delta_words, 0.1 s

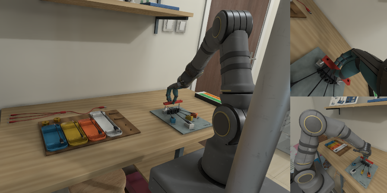R 165 339 919, 2 100 3, -54 -2 84, 12, tips 13 26 104, 20 51 105, 5 50 105. Base. Camera 409, 3 33 94, 100 -9 0

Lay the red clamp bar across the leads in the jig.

R down 1 tipaway 0 close 12t501507497i499497498m500495498 B500500500
